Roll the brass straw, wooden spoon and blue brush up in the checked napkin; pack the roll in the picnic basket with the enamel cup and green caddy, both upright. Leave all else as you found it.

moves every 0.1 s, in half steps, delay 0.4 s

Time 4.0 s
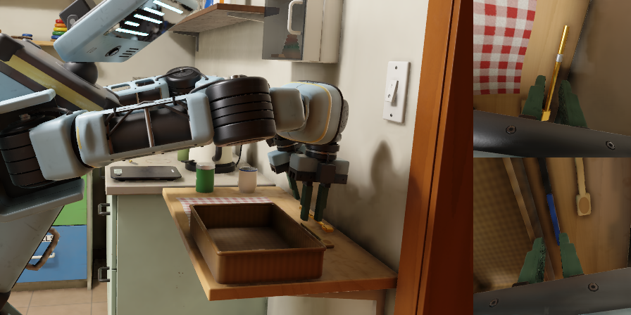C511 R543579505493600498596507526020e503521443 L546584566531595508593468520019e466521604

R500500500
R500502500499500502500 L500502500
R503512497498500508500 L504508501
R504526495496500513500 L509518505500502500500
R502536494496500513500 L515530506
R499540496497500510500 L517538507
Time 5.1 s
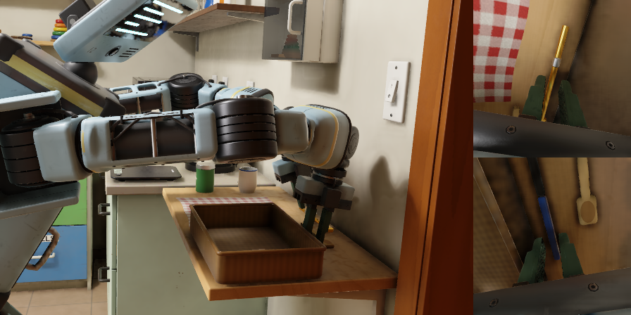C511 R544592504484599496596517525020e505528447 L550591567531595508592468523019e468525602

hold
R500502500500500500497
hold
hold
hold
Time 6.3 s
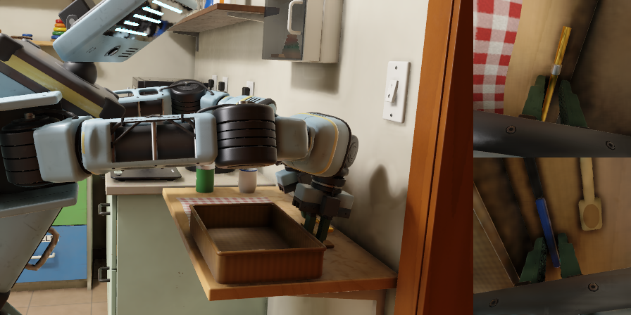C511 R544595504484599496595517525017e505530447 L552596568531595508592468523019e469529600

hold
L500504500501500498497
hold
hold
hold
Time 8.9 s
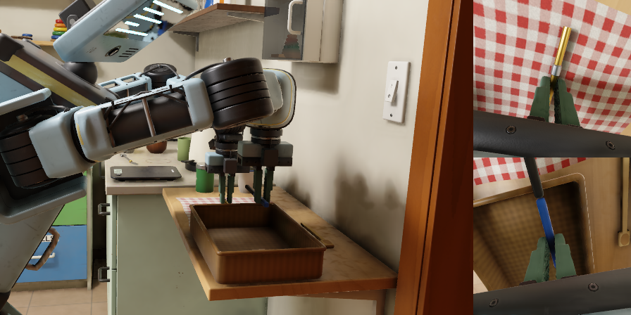C511 R518576523500600500597500523009e501513447 L497595581500600500597500524008e445519634

hold
hold
hold
L500498500
L500490500
R499500502 L498478501
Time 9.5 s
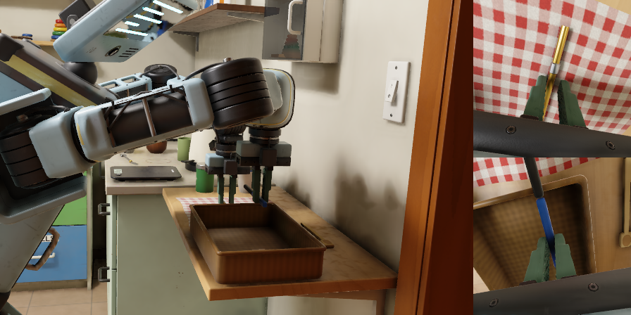C511 R517576523500600500597500523009e501513448 L497595581500600500597500524017e446519634

R492500514 L487468511
R481500532e498488531 L474466526500500500503
R467500557e497488555 L455474548
R457500579 L437486561
R452504588 L428492571500500500500
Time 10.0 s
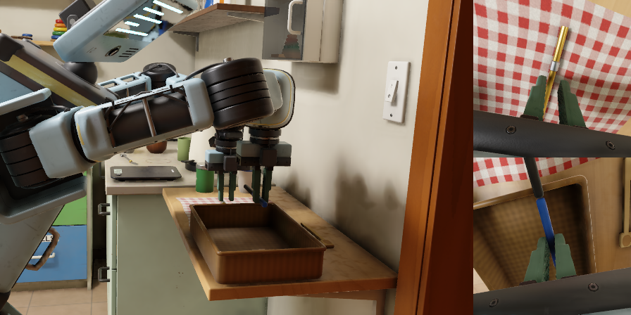C511 R517576523500600500597500523009e501513448 L497592581500600500597500524017e445519634

R452510588 L427494575e404510554
R452524584 L427496575
R455538579 L426494573502500501504
R462550570 L429494569
R469554558 L434496565e405550527
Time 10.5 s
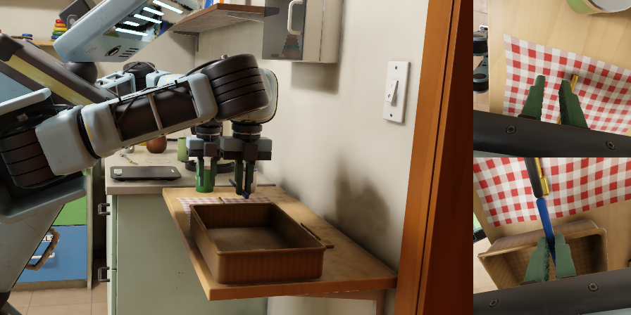C511 R508576540500600500597500523009e500512463 L483587594500600500597500524020e428518646

R482548536 L451498549e429546517
R491542516 L469498531
R497532503 L488498513
R500520500
R500510500
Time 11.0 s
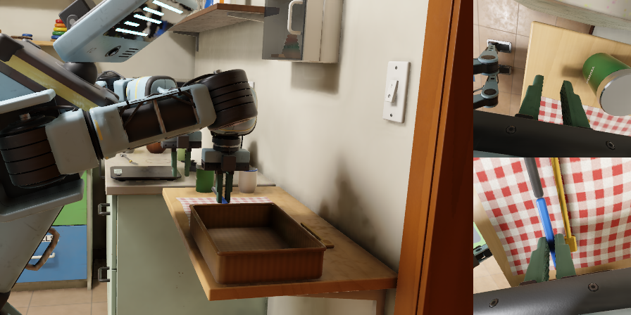C511 R496589561500600500597500523009e497519484 L462585615500600500597500523024e400527657

hold
hold
hold
R500498500498500499508
hold
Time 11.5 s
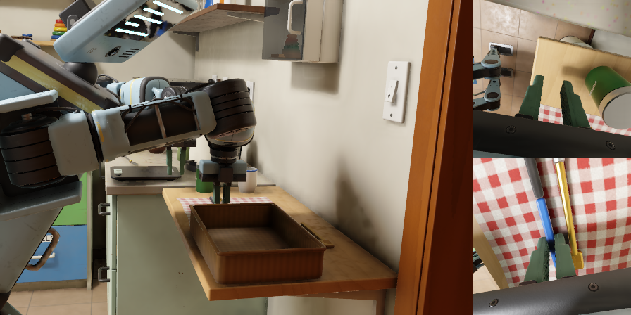C511 R496595562500600500597500523009e496523487 L459585617500600500597500523024e394531658

R500500500500500500500
hold
R502494499
R502482499
R510466494
R523448486e499468481
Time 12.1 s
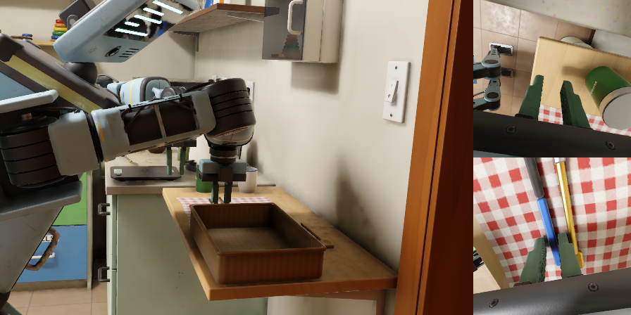C511 R496594562500600500597500523017e496523487 L459585617500600500597500523024e394531658

R539436473
R552434463
R564444456500498500500
R572458452
R577474449500500500503
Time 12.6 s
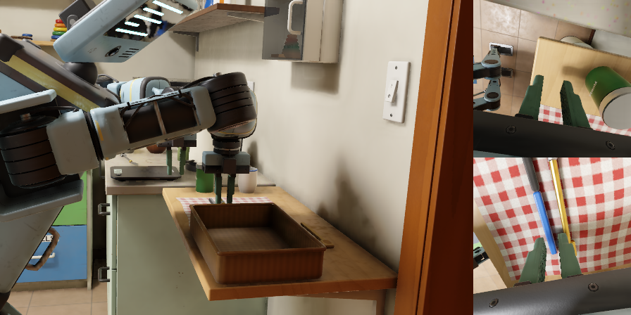C511 R498587561500600500597500523017e496519485 L459585617500600500597500523024e394531658

R580490445500500500500
R582500444
R582502444
R580510445500498500500
R577524447
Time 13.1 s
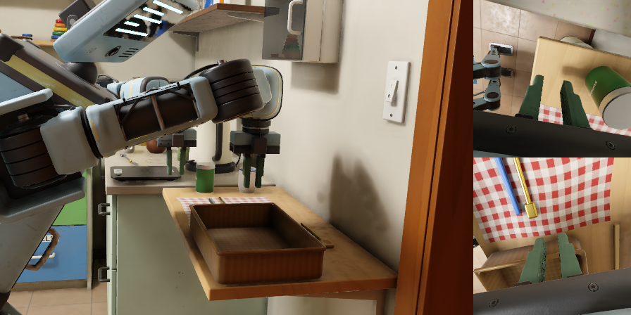C511 R514574550500600500597500524017e499514473 L459585617500600500597500523024e394531658

R572538452
R566548456
R554546463
R536534475
R520518487
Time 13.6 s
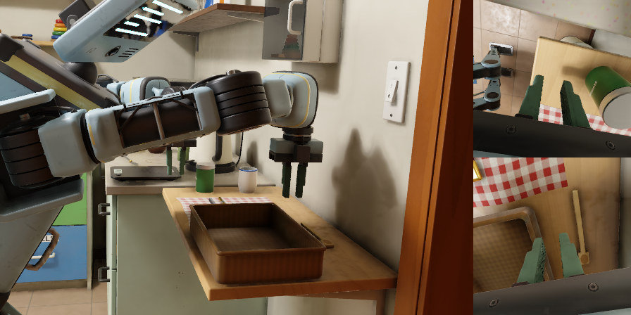C511 R538576533500600500597500525020e502519465 L459585617500600500597500523024e394531658

R509506496
hold
hold
hold
R500510500
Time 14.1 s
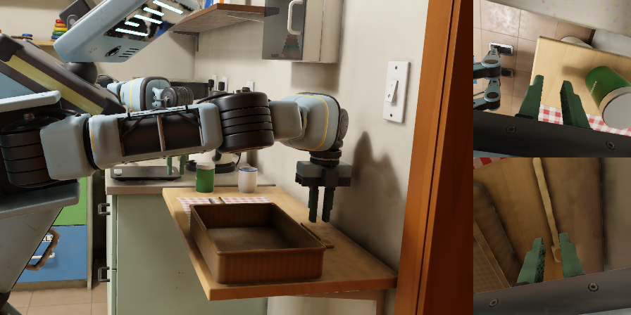C511 R551585525500600500597500525020e504527463 L459585617500600500597500523024e394531658

R500524500
R500536500e501508502
R500538500e501512502
R500530500
R500522500
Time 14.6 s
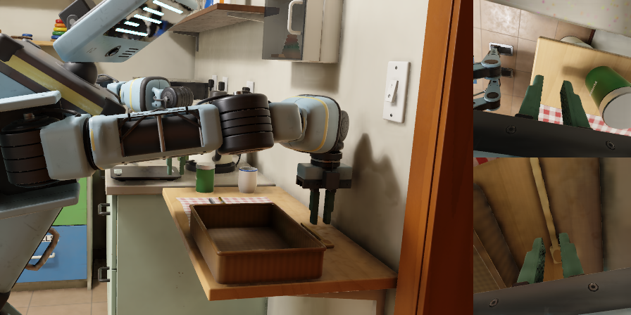C511 R551587524500600500597500525020e504527464 L459585617500600500597500523024e394531658

hold
R500502500
R500500500500500500497
hold
R500500500500500500497
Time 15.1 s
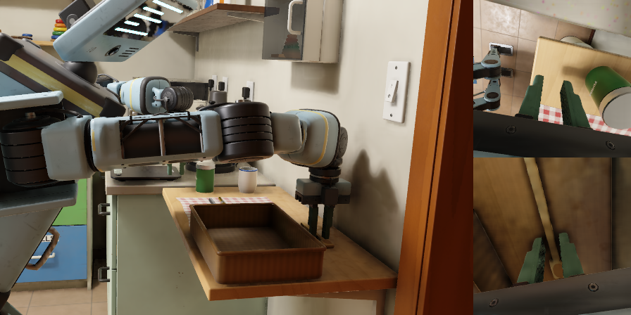C511 R551596525500600500597500525020e504531464 L459585617500600500597500523024e394530658

hold
R500498500500500500497
hold
R500500500500500500497
hold
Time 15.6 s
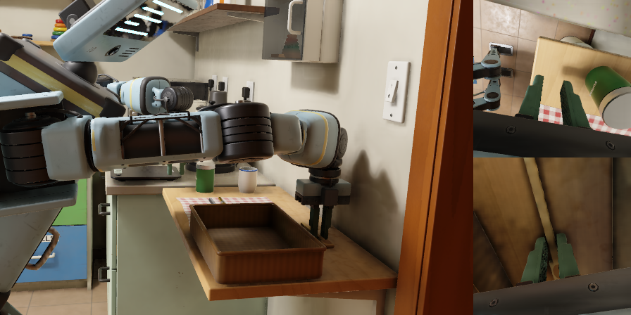C511 R551596525500600500597500525014e504531464 L459585617500600500597500523024e394530658

hold
hold
R498488499
R495474503
R482454512
R466442524
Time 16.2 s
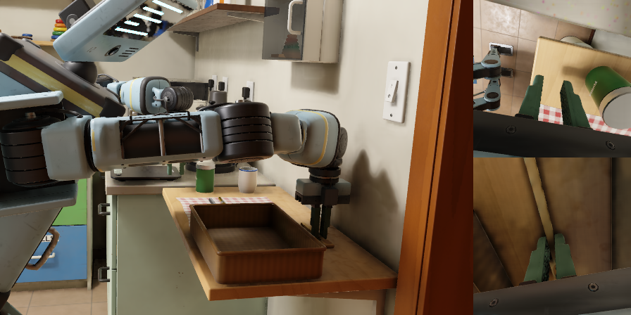C511 R551595525500600500597500525009e504531464 L459585617500600500597500523024e394530658

R450434536
R438438545
R430450549
R425464554
R420480556e488474530
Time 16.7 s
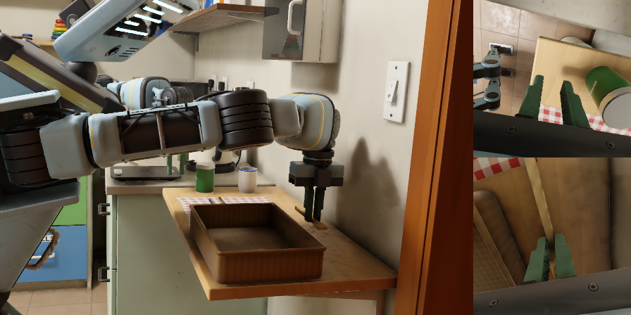C511 R546584528500600500597500525009e504525464 L459585617500600500597500523024e394530658

R417492558500502500500e488480536
R415498559e487484540
R414502561
R415508559
R417516558
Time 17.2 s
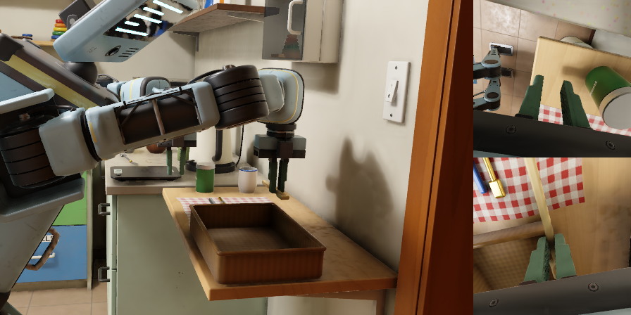C511 R525574543500600500597500525009e501516469 L459585617500600500597500523024e394530658

R422530555
R428546550
R436554544500502500500
R446554537
R466552524
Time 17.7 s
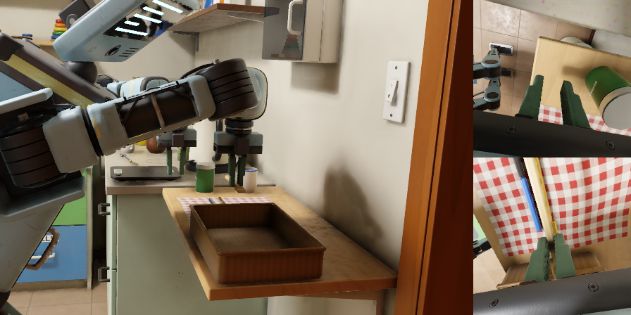C511 R502577559500600500597500524009e496514481 L459585617500600500597500523024e394530658

R484544512
R495532505
R500520500
hold
hold
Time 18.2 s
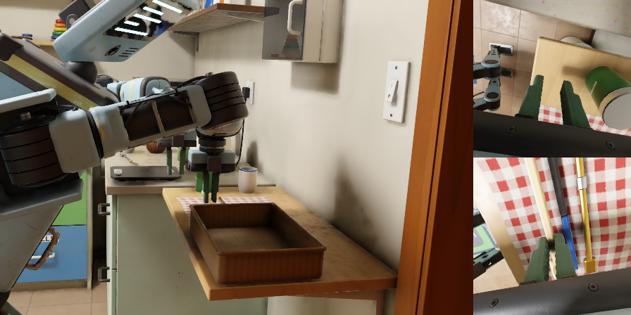C511 R488590569500600500597500523009e493520493 L459585617500600500597500523024e394530658

hold
hold
R500500500500500500508
hold
hold
hold
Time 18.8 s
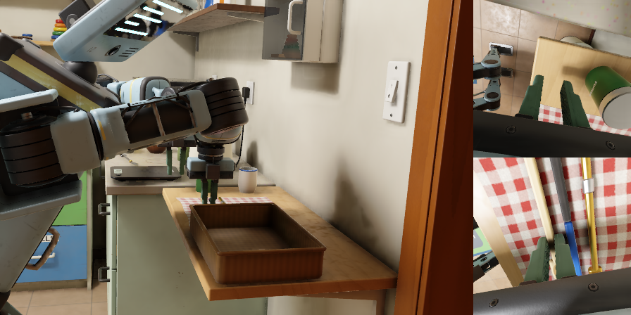C511 R488595569500600500597500523009e493523494 L459585617500600500597500523024e394530658

R500498500
R500490500
R499480496e497480495
R496472478
R491470458500500500503 L501500498
R487478434 L503502488
R484490417500500500503 L508504477
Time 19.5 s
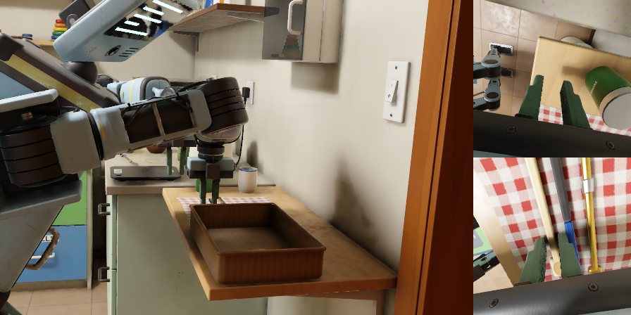C511 R488594569500600500597500523017e493522494 L459585617500600500597500523024e394530658

R483496412 L518508457
R484496417 L525512439
R489498437 L528512431
R492498460 L527512433
R497500482 L520510450498500499500e550482485
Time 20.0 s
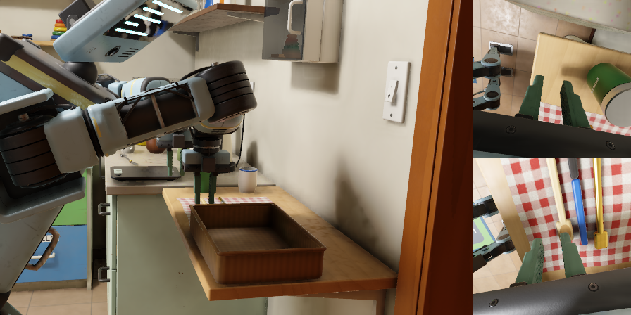C511 R485588555501600500597499523023e496515481 L460585615500600500597500523024e396530657

R499500496 L512506470
L506502487
hold
hold
R499514502 L500514500
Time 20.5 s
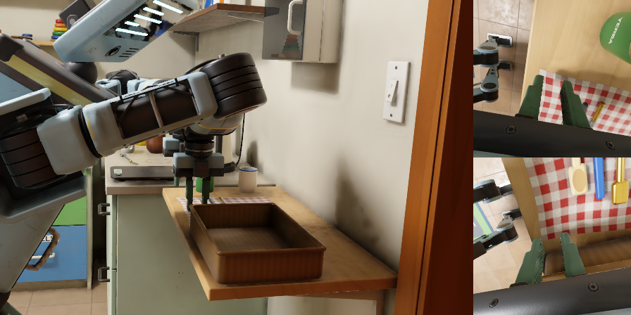C511 R482587540500600501597499523023e499512468 L467589599500600500597500523024e414525653

R499528502 L499528498
R499536502e501510511 L499536498
R498536499 L501536498
R498526499 L499526498
R500516500 L500516500
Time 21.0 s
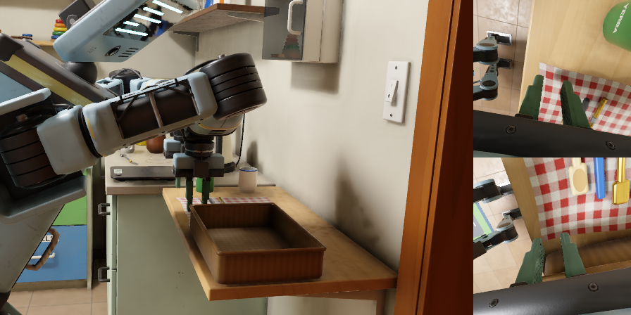C511 R482588540500600500597500523023e499512468 L468590597500600500597500524024e416525653

R500508500 L500508500
L500508500500500500497
L500508500500500500490
hold
L501508502500500500509
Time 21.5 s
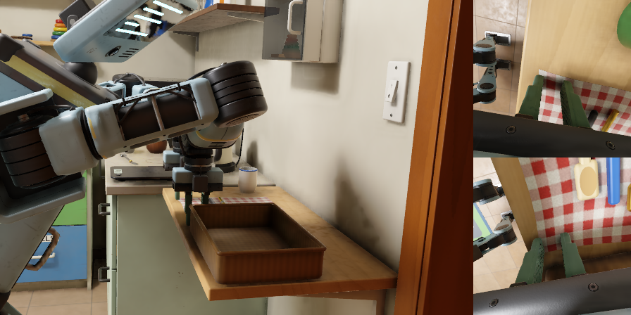C511 R482596541500600500597500523023e500515470 L467597596500600500597500523024e417528653

hold
hold
hold
R504504501499500502497 L504506501500500500497
R510504503499500502496 L508504502
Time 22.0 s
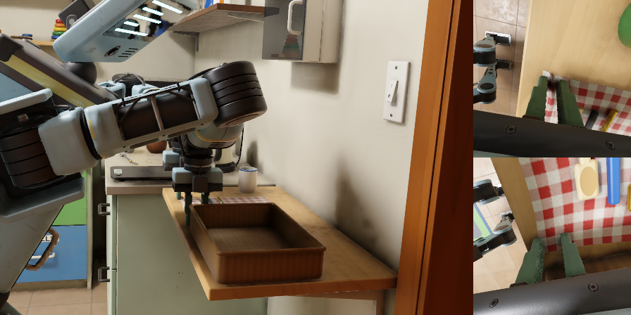C511 R482596541501600500597499523023e500515470 L467597596500600500597500523015e418528653

R512504503 L510504503
R512504503500500500497 L512504503500500500497
R510504503 L509504505
R506504502500500500497 L507504504500500500497
R504504501
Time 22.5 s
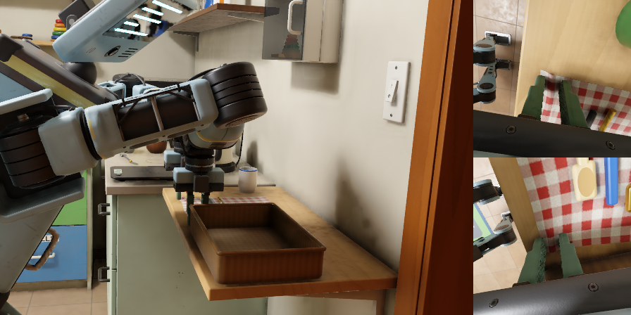C511 R482596541500600500597500523019e500516470 L468597596500600500597500523020e418528653

R502504501500500500497 L502504501501500498497
hold
R500504500500500500497 L502504501500500500497
hold
R501504498499500502497 L499504502500500500497
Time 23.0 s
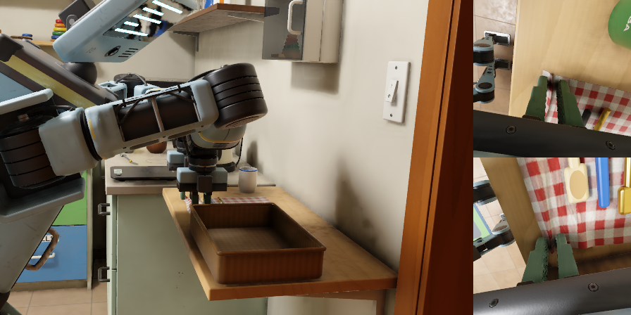C511 R484596541500600500597500523013e500516470 L470597597500600500597500523014e419528652

L499504502
hold
hold
R504496501 L504496501
R508486502498500499506 L508486502
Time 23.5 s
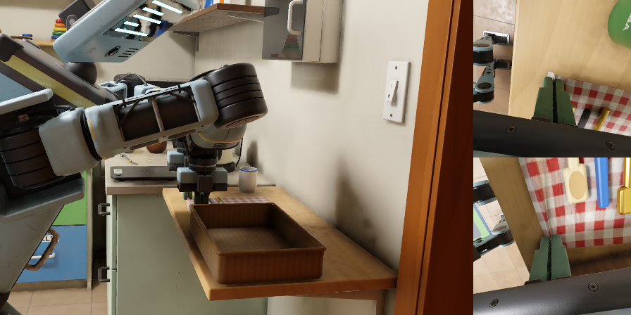C511 R484596541500600500597500523002e500516470 L470597597500600500597500523002e419528652

R518470503 L517470505e504478495
R526458505 L525458507
R537458508 L537458508
R547466511 L547466509
R553480513 L553478513
R554492513 L554490513
